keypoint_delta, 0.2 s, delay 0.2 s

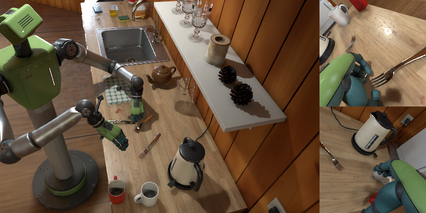R -127 960 671, 0 100 0, 97 0 -24, 96, tips 15 -12 123, 21 106 124, 4 106 125, -13 107 122, -28 104 102. L -54 1154 966, -1 100 1, -8 -1 100, 22, tips 16 -21 106, 17 -73 107, 7 -44 75, -10 -40 66, -22 -39 60. Camera 1177, 6 73 68, 100 -9 0

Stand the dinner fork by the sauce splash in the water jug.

R500500500500500500500500500 L502504489502501505502501496t500500500i500500500m500500500r500499500l500500501
